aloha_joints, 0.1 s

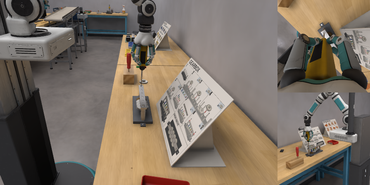R joints -18 29 113 2 40 103, 519 153 1082, -2 2 -100, 6 -100 -2, 42, tips 0 -26 145, 24 -8 146, 19 24 145, -18 25 145, -27 -9 146. Torso joints 866. Base. Camera 481 -791 1372, 2 90 -44, 100 -1 3
[-0.308, 0.499, 1.966, 0.036, 0.692, 1.795, 0.27, 0.000, -0.026, 0.145, 0.024, -0.008, 0.146, 0.019, 0.024, 0.145, -0.018, 0.025, 0.145, -0.027, -0.009, 0.146, 0.866, 0.000, 0.000, 0.000]

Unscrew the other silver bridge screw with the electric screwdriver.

[-0.307, 0.509, 1.969, 0.041, 0.681, 1.790, 0.17, 0.001, 0.003, 0.126, -0.015, -0.005, 0.120, 0.004, -0.003, 0.129, -0.004, -0.001, 0.130, 0.014, 0.000, 0.116, 0.865, 0.000, 0.000, 0.000]
